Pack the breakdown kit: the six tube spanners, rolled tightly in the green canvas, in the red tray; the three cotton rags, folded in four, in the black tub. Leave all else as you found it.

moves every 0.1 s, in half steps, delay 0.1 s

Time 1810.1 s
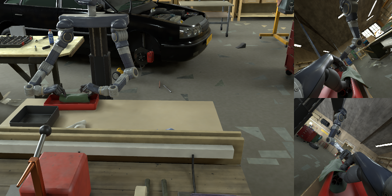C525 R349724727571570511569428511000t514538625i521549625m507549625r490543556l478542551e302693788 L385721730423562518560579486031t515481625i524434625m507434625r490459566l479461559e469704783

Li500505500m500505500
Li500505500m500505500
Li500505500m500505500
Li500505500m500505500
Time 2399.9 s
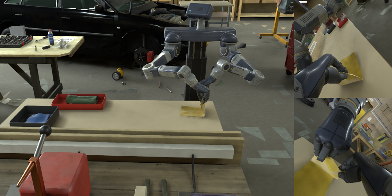C525 R588711668513599493599487491000t516537625i526547625m505546625r490543556l478542551e504680725 L593711691500599484599502511000t514461626i524450625m507448626r489458556l478458551e688690718

R463502507499500477500 L466500510502500480500
R463504507498500479500 L466504510502500480500
R462508509499500480500 L465508511502500480500
R461512507499500480500 L464510510503500479500e441464464
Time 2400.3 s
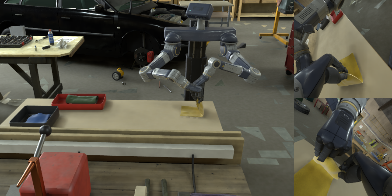C525 R581712669529595492595470491000t516537625i526547625m505546625r490543556l478542551e499689734 L585712693514598485599487511000t514461626i524450626m507448626r489458556l478458551e676683709

R461516507499500480500 L464512510505500477500
R461518507498500482500 L464516510503500479500
R462518506498500482500e499530534 L465518511502500477500
R463520507499500483500e500526530 L468520511502500477500
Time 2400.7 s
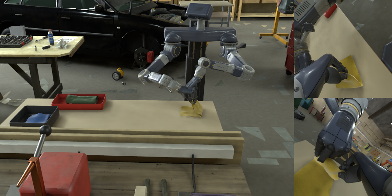C525 R573715671543590490590456491000t516537625i526547625m505546625r490543556l478542551e498697743 L578715694530594487595471511000t514461626i524450626m507448626r489458556l478458551e662676703

R465524508499498486500e504524525 L468522511503500479500
R469526507500498489500e505522521 L469524510504500481500
R469528507500500489500e506520520 L471526508504500481500
R470530505500500489500e508520518 L472530510504500481500
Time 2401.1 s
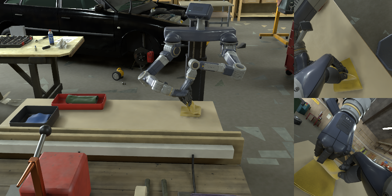C525 R566720672552585489585448492000t516537625i526547625m505546625r490543556l478542551e498703749 L571720696544589489590457510000t514461626i524450626m507448626r489458556l478458551e648673702

R472532507500500489500e509518514 L474530511502500483500
R475532507500500492500 L478532509501500484500
R478530504498500493500 L482530508501502487500
R483528504500498494500 L485528508502502491500
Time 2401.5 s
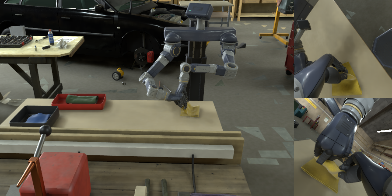C525 R560726673558581488580441492000t516537625i526547625m505546625r490543556l478542551e500707753 L565726697554583490584447510000t514461626i524450626m507448626r489458556l478458551e636673704

R489520503501498496500 L490520507503500494500
R494512503 L497514506
R499506501500500500500 L502506504501500499500
hold
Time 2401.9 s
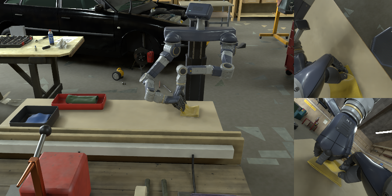C525 R558729674560579489579439493000t516537625i526547625m505546625r490543556l478542551e501708754 L563729697557582490582444510000t514461626i524450626m507448626r489458556l478458551e633674705

hold
hold
R499506501500500500500 L502506504501500496500
R496510502500502500500 L497512506501502493500
R494512500501502499500 L495514506501502493500
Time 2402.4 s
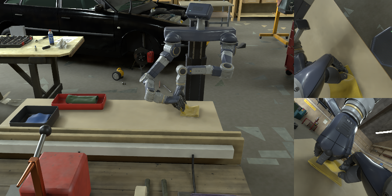C525 R558729674560579489579439492000t516537625i526547625m505546625r490543556l478542551e501708754 L563729697558581490581443509000t514461626i524450626m507448626r489458556l478458551e631673706

R494512500500502497500 L497514506503502494500
hold
L504504504
L504502504501500499500
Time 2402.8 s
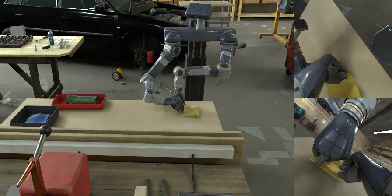C525 R557731674561578488578438491000t516537625i526547625m505546625r490543556l478542551e501709755 L562731697560579490580440508000t514461626i524450626m507448626r489458556l478458551e629674706

hold
L504500504
Lr500499500
R504500501t501522491i495494497m500495495r500499502l500499501 L507498504t503478491i498508496m499509494r500500502l500501501
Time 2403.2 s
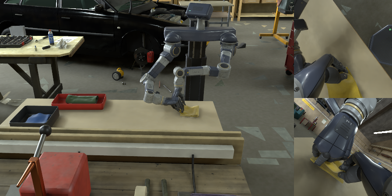C525 R557731674561578488578438491000t516537625i526547625m505546625r490543556l478542551e501709755 L562731697561579490579440508000t514461626i524450626m507448626r489457556l478458551e628674706

R506498500t499507497i497504500m501506499r500499503l501498505 L509498505t502495497i500496500m500498498r500501503l501502505
R506498500t499496499i498511500m501514500r500498508 L509498505t501506499i500488501m500491499r500502507
R507498501t498492499i499513500m500514500r500499505 L509498502t501509499i500488499m499491499r500501504l501501506
R509498502t498491500i499510499m500512500l500500502 L507496501t500510500i499490499m499492500
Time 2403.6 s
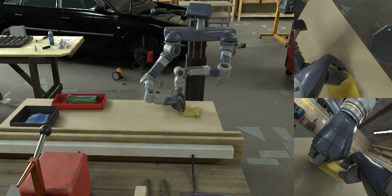C525 R558730674561578488578438491008t516535624i524558625m506559625r490540563l479540556e502709755 L563731698561579490579440508008t515464624i524441626m506440625r490459562l479460556e629674706

R509496502t499496500i499504500m500504500r500500502l500500502 L507496501t500504500i500497499m500497500r500500502l500501502
Rm500500501 L506496503l500500502
Rr500500502l500500502 Lm500501500r500500502
Ri500499500r500500502 Lr500500502
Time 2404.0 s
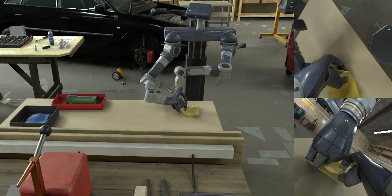C525 R558730674561579488578438491016t515531624i523562625m506563626r490540565l478540558e502709754 L564730698561579491579440508016t515469624i524438625m506437625r490459564l478461560e630674706

Rm500499500
Rl500499501
Lr500501501
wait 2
Rl501500500
hold
R504498501 L504498501
hold
R504498501 L504500501
